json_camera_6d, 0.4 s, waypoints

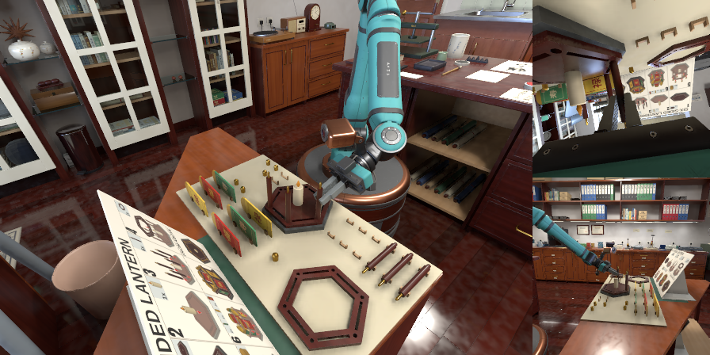R 140 50 676, -76 64 -9, 49 49 -72, 13. Base. Camera 546, -5 -81 -58
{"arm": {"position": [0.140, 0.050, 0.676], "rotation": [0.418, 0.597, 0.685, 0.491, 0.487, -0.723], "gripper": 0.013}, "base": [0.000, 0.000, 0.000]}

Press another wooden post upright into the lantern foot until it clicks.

{"arm": {"position": [0.141, 0.056, 0.680], "rotation": [0.423, 0.592, 0.686, 0.489, 0.488, -0.723], "gripper": 0.000}, "base": [0.000, 0.000, 0.000]}
